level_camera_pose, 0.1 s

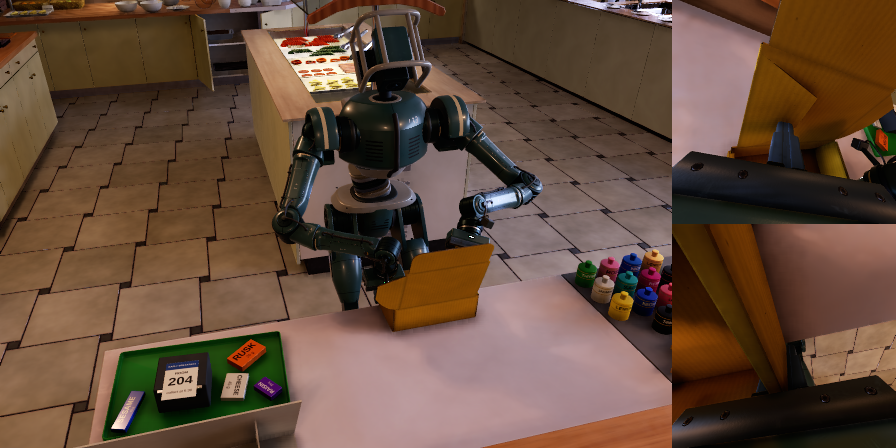R 111 1010 1307, -7 96 26, -97 0 -24, 9. L 324 872 1219, -23 59 -77, -96 -28 8, 0. Base. Camera 1790, -1 50 87, 100 2 0
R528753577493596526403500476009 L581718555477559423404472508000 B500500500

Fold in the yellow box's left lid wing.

R527754577492596528403499475000 L582718557477559423404472507000
